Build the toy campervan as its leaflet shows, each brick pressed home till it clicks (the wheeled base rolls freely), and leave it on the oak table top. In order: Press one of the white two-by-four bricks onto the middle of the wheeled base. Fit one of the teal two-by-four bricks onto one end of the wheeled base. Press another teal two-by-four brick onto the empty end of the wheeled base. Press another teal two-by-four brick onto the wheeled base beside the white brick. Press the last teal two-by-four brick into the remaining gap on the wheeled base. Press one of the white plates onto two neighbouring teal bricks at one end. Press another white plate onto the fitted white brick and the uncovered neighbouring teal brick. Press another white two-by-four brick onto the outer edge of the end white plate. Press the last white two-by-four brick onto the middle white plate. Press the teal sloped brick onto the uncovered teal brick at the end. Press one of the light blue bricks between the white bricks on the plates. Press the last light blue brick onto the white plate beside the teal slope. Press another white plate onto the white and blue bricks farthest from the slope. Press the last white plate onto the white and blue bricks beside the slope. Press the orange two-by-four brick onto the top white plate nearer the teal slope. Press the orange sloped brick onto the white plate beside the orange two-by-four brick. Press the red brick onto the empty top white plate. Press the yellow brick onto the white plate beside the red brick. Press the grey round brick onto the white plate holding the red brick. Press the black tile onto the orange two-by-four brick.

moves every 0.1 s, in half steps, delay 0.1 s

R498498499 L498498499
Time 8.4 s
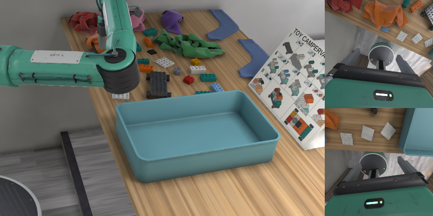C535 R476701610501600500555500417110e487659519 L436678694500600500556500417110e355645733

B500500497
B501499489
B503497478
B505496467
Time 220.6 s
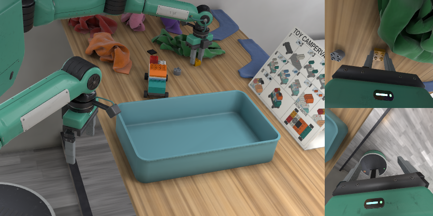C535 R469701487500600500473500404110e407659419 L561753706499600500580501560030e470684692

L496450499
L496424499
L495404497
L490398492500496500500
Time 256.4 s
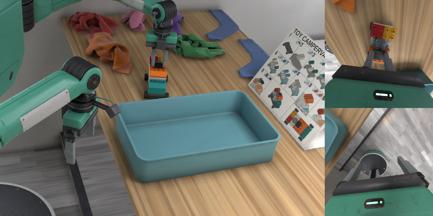C535 R469701487500600500473500404110e407658419 L519728649500600497600500503031e448676711

L498512499e506500499
L498512500e504504499
Le502502500
hold
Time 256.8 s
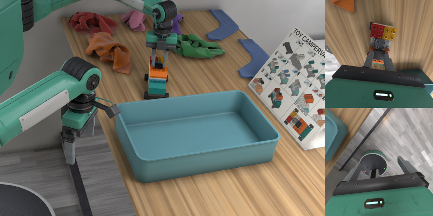C535 R468701487500600500473500404110e407658419 L519728649500600497600500503031e449675711

hold
hold
hold
L498504500e502512500
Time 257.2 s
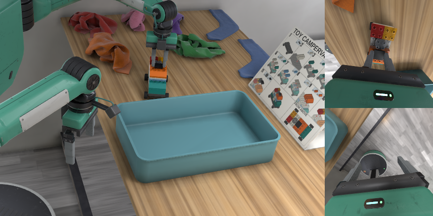C535 R468701487500600500473500404110e407658419 L519728649500600497600500503031e449675711

L498500500500500500516
L498498500
hold
hold
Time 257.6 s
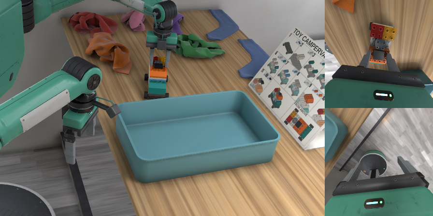C535 R469701487500600500473500404110e407659419 L519728649500600497600500503047e449677711

L498496499
L498486499504500501500
L498474499506500501466
L498478499506500501500
